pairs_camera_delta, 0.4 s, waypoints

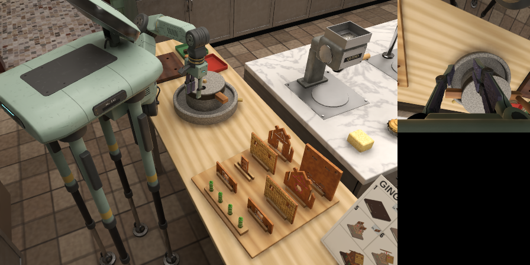R -18 -173 1398, -6 72 69, -67 -54 51, 40. Base. Camera 1045, -5 -72 -69

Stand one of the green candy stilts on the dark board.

position x=+37 y=+115 z=-92 rotation rx=-0.5 ry=+3.1 rz=+2.1 | base forward=+0 left=+0 turn_left=+0.0
